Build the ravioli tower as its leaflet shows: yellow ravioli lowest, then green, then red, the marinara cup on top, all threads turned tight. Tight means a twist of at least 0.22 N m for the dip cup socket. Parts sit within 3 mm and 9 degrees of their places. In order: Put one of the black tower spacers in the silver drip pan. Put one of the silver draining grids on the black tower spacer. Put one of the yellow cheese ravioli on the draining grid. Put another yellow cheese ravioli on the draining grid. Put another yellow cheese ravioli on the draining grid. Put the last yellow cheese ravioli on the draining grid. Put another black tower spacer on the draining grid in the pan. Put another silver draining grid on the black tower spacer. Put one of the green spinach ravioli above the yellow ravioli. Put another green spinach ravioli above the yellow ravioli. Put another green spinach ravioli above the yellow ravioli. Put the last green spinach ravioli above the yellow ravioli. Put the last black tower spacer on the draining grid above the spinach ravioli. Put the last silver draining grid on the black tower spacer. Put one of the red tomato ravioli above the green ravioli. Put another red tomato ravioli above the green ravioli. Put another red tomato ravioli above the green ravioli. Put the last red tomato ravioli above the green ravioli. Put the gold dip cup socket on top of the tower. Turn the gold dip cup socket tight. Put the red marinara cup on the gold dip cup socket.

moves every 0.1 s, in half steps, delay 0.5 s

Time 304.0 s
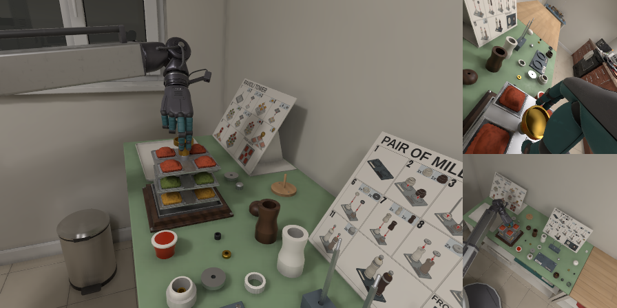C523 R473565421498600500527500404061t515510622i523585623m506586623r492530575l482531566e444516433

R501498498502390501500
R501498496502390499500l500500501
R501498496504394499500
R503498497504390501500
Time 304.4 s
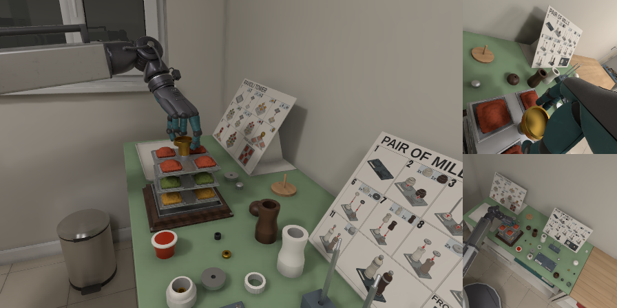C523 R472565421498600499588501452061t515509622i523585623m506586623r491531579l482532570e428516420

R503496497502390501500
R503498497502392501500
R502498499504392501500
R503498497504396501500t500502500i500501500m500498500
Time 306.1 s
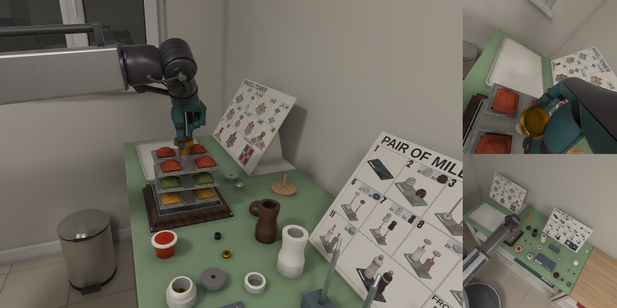C523 R472564421502600497504502600051t515514622i523581623m506577624r491531579l482532570e451516387

Ri500499500
Rm500499500
hold
Rt501507499i500501500m499496499r500500498
Rt501514498i500497500m499493499r500499496l501499497
Rt502519497i500494500m500490498l501499496
R501498498502506501500r500499496l502499496
R501500498500542500500t501517496i500494499m500490497r500499496l502500496
R501500498498580499500r500499496l502500496
R500500500498594499500r500499496l501499496
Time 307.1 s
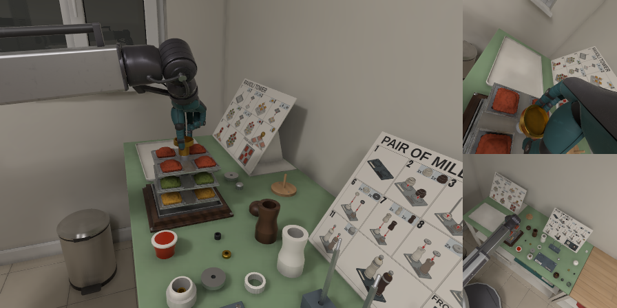C523 R472564421502600497504502600050t515514622i523580623m506578623r491532578l482532570e451516387

R500500500500600500500i499494500m500490498r500499496l500499496
R500498500501600498500
R500498500499598498500t503517497i499495500r500499496l500500497
R502500501498598499500r500499496
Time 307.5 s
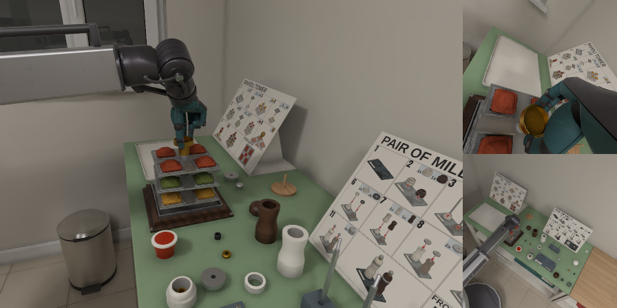C523 R473565421501600497517502598045t515517622i524579623m507577623r491530574l483531565e448516386

R502500501498600499500
R502500499498600499500r500500496l500501499
R502500499498600499500
R502500499498598499500
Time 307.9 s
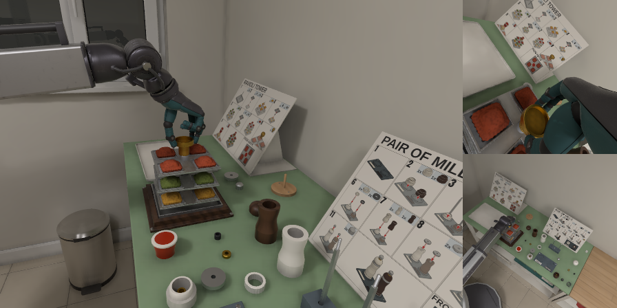C523 R472565421499600497579503562045t514517621i524578623m506577623r492529570l483530560e431516392

R504500499498600499500r500500497
R504498499498602499500
R502498499498600499500
R502500499498598499500
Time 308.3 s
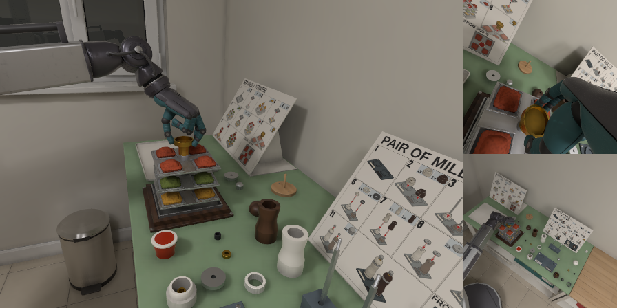C523 R472565421496600498600503492045t514517622i523578623m506577623r492528567l483530558e425516408

R502498499498592499500
R504498499500558500500
R505498497499522502500
R503498497t505517497
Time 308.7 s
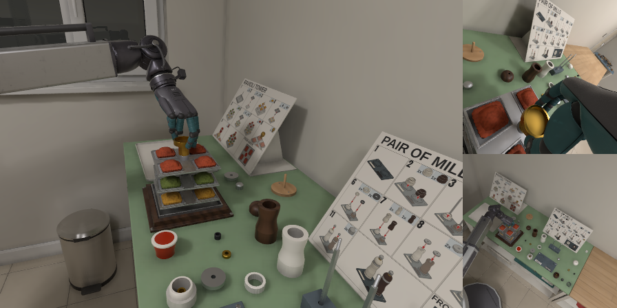C523 R472564421497600501567503426046t514517622i523578623m506577623r492528565l483531557e432516424

hold
Rt504513498i499496500m500492499
Rt501504499i500499500m500497499r500500499l501500500
Rt499500500i500501500m500501500r500500501l501500500
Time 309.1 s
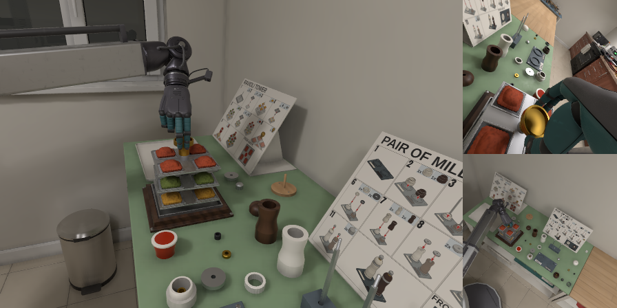C523 R472564421499600502513502401045t513517622i523578623m506577623r492528564l483531557e445515433

R502500499t499499500r499500500l500500501
Ri500501500m500501500r500500499l499500500
Rt500499500i500501500m500501500r500500499
Rt500498500i500503500m500503500
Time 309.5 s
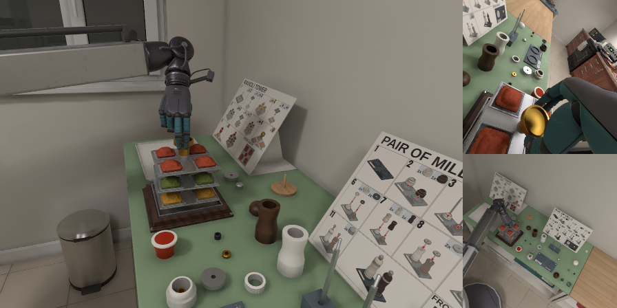C523 R472564421499600502511502401047t514516622i523579623m506577623r492528564l483531556e446516433

Rt501494500i500506500m500508500r500500503l500500502
Rt501495500m500506500r500499505l500500508
Rr500502509l500500510
R501500498500498500500t501499500l500501506
R502500499498488499500t501500500r500502504l501500505
R502500499497470497500r499501503l500500505
R502500499499438498500r499501503l500500504
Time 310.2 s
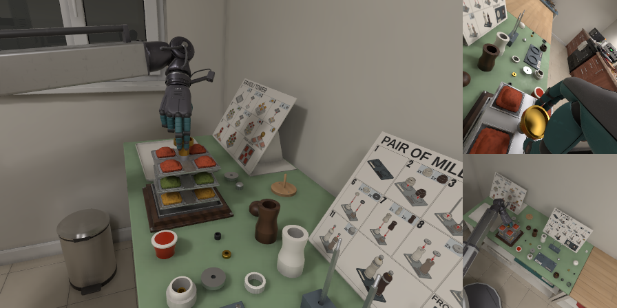C523 R472564421499600502511502401057t514511622i523584623m506584623r492528566l482531557e446516433

R501500498500408500500r499501503
R499498498500394500500l500501502
R499498498502390499500
R501500498502390499500
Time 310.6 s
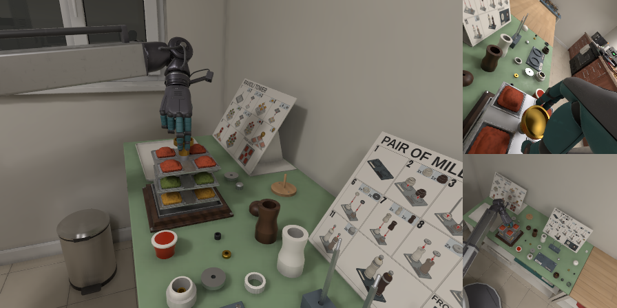C523 R472565421499600501517501402061t515509622i523585623m506585623r492530574l482531566e445516433

R501500498502390501500
R501498498502392501500
R501498496502390501500
R503498497502390499500
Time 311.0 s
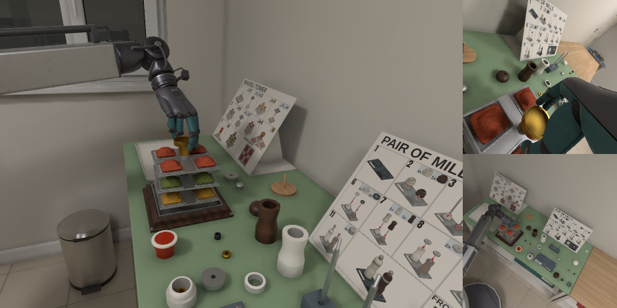C523 R472565421498600499575501434061t515509622i523586623m506585623r491531578l482532569e432516425

R503498497502390499500
R503498497502390501500
R503498497504392501500
R503498497504392501500
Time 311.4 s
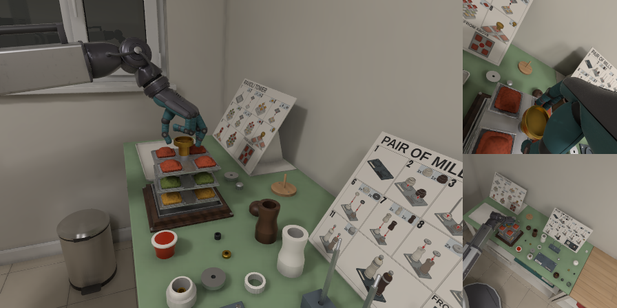C523 R472565421498600497599503511061t515509622i523586623m506586623r491531578l482532570e425516406

R503498497502400501500t500502500i500499500m500498500
R503498497501436502500t500505500i500496500m500495500
R501498498501476502500
Ri500497500m500495500
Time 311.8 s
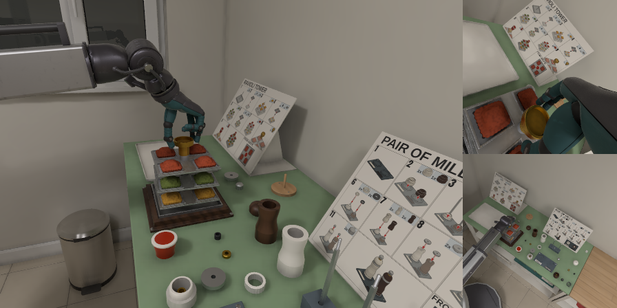C523 R472565421500600496559503581061t515509622i523586623m506586623r491531578l482532570e434516391

Rt500502500i500497500m500495500
Ri500497500m500495500
R503500497t500502500i500497500m500495500
Rt500498500i500497500m500500499
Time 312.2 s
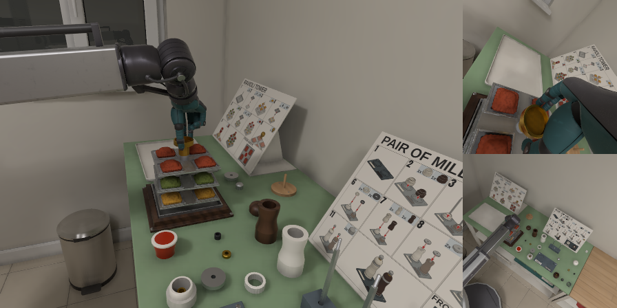C523 R473565421502600497504503600055t515512622i523583623m506583623r491531578l482532570e450516387

Ri500496500
Rt500503499i500499500m500497499
Rt501514498i500495500m500491499r500499497l501500498
Rt501523495i499490499m500487498r501499496l502499496
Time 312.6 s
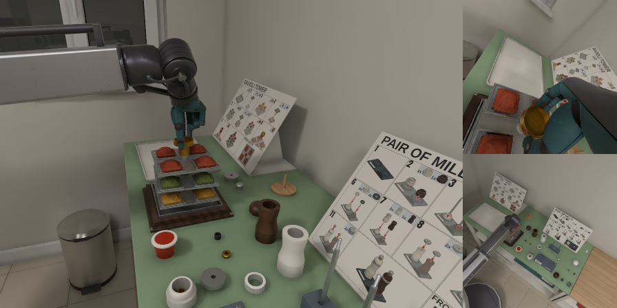C523 R472565421502600497504503600049t515514622i523580623m506578623r491531578l482532570e451516387

R501500498501506498500t502524495i499488499m500486497
R501500498500542500500t502524494i499487498m500485496r500499496l502500496
R501500498500580500500r500499496l502500496
R501500498498596499500r500499496
R501500498498598499500r500499496l501499496
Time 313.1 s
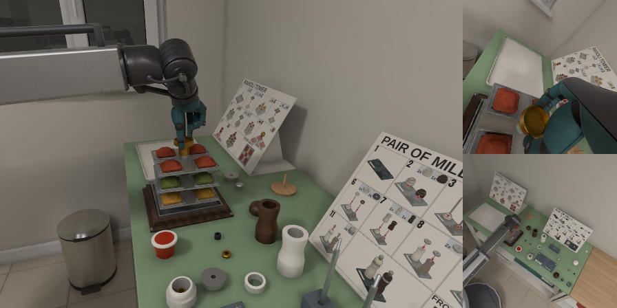C523 R472565421502600497504503600046t515516622i524578623m506577623r491531577l482532569e451516387

R501500498500598500500r500499496l500499496
R500500500501600498500
R500500500498600499500r500499496l500500498
R500500500498598499500t504525493r500499496
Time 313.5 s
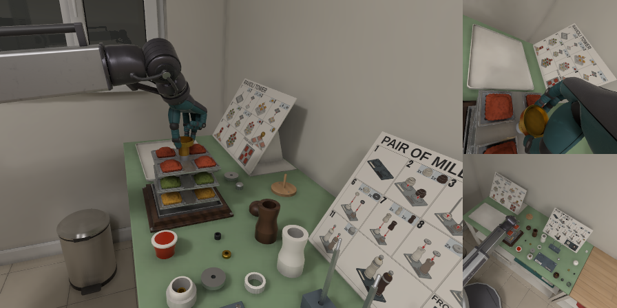C523 R473565421501600496542503590045t515517622i524577623m506576623r492530573l484531563e443516387

R502500499500602500500
R502500499500602500500r500500497l500501499
R502500501498600499500
R502500501498602499500
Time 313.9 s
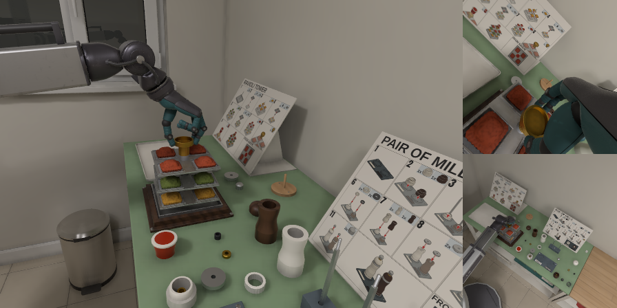C523 R472565421498600497592503538045t514517622i524577623m507576623r492529569l484530559e429516396

R502500499498600499500t507525494m499486496r500501498
R502500499500600500500
R502500501500600500500
R504500501499594502500t508525493r499500498
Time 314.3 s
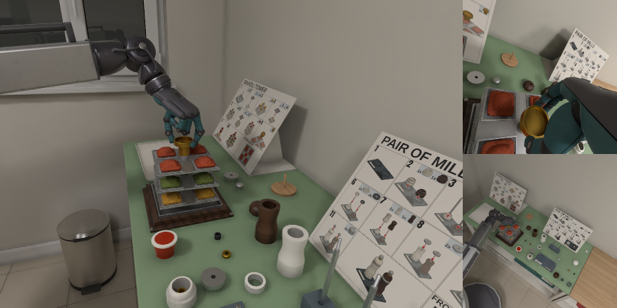C523 R472565421496600500594503465045t513516622i524577623m507576623r492528566l483531557e426516411

R504498499499560502500
R504498499499522502500
hold
hold
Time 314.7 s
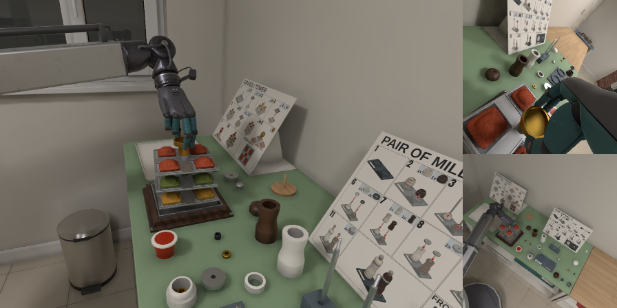C523 R472565421499600502545503411045t513516622i524577623m506576623r492529565l483531556e435516427

R502500499500500500500
hold
hold
Rt508525493i498489499
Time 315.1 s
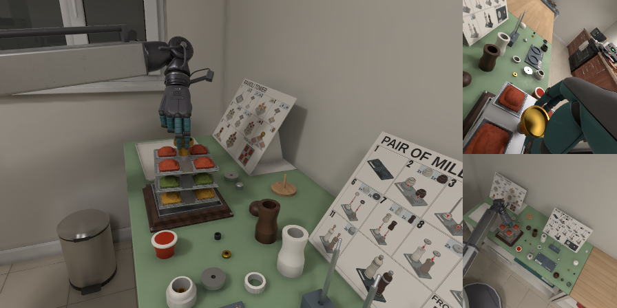C523 R472565421499600502511502401045t513517622i524577623m506576623r492528564l483531556e445516433

Rt505515497i499493500m500491498r500500499
Rt501503500i500499500m500499500r500500499
Rt500499500i501500500m500501500r499500500l499500500
Ri500501500r499500500l499500500
Rt501500500m500501500r500500499l501500500
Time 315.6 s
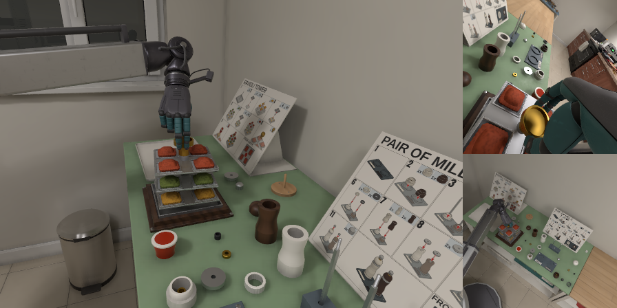C523 R472565421499600502512502401045t514517622i524577623m506576623r492528564l483531556e445516433

Rt501499500i500501500r501500500l501500500
Rt501496500i500504500m500504500
Rt501493500i500507500m500508500r500501506l500499505
Rt501495500l500500509
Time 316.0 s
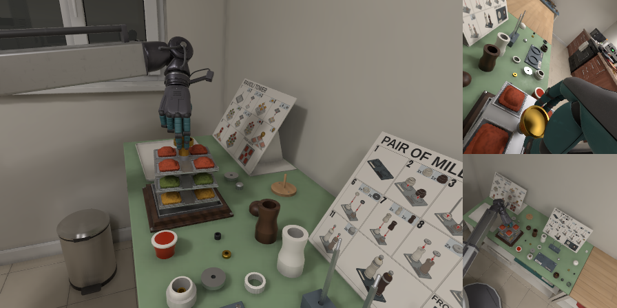C523 R472565421499600502511502401047t513515622i524578623m506577623r492528564l483531556e445516433

Rt501498500m500504500l500500507
R501500498500496500500r499502506l500501508
R502500501496484499500t500501500r499502505l500501506
R504500501496464499500l500501506
